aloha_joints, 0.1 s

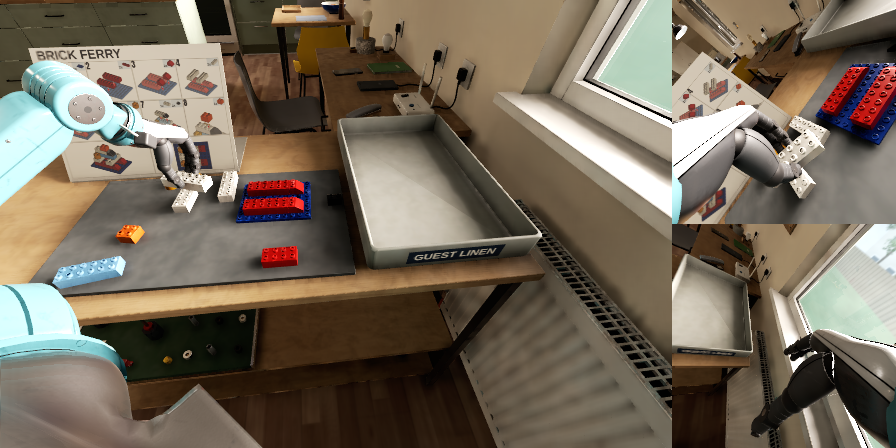R joints 145 34 -81 108 -84 100 -105, 465 -115 349, 0 0 -100, 100 0 0, 96, tips 15 -12 123, 21 106 124, 4 106 125. L joints -33 65 67 116 66 -77 24, 407 565 94, 0 0 -100, -93 -38 0, 26, tips 15 -25 124, 22 -65 126, 4 -66 125. Torso joints 173. Base. Camera 196 46 427, 58 40 -71, 56 -83 0
[-0.581, 1.136, 1.166, 2.028, 1.152, -1.348, 0.423, 0.27, 0.015, -0.025, 0.124, 0.022, -0.065, 0.126, 0.004, -0.066, 0.125, 2.535, 0.596, -1.412, 1.887, -1.463, 1.738, -1.837, 1.00, 0.015, -0.012, 0.123, 0.021, 0.106, 0.124, 0.004, 0.106, 0.125, 0.173, 0.000, 0.000, 0.000]

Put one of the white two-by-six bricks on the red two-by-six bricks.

[-0.555, 1.198, 1.114, 1.988, 1.292, -1.275, 0.228, 0.12, 0.017, -0.049, 0.117, 0.020, -0.049, 0.120, 0.004, -0.058, 0.122, 2.535, 0.596, -1.412, 1.887, -1.463, 1.738, -1.837, 1.00, 0.015, -0.012, 0.123, 0.021, 0.106, 0.124, 0.004, 0.106, 0.125, 0.173, 0.000, 0.000, 0.000]
